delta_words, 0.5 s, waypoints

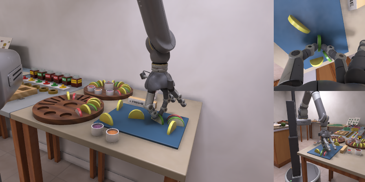R 105 283 642, 8 100 6, 79 -10 60, 7, tips 0 -16 176, 30 124 157, 0 14 179, -30 124 157. Base. Camera 333, 2 29 96, 100 -7 0

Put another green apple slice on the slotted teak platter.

R up 21 close 7t500501499i500494505m500495498r500494505 B500500500
